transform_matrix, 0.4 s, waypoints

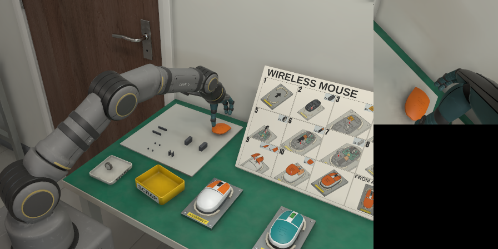R 687 -94 65, 3 -1 -100, 100 -4 3, 70, tips 13 -2 105, 17 81 106, 4 81 105. Base. Camera -257 -627 756, 68 48 -55, 56 -83 -2
matrix: 0.036 0.999 0.034 0.687 0.999 -0.036 -0.008 -0.094 -0.006 0.034 -0.999 0.065; gripper: 0.070; thumb: 0.013 -0.002 0.105; index: 0.017 0.081 0.106; middle: 0.004 0.081 0.105
base: 0.000 0.000 0.000

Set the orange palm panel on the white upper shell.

matrix: 0.021 0.999 0.039 0.690 1.000 -0.020 -0.005 -0.091 -0.005 0.039 -0.999 0.023; middle: 0.004 0.080 0.105
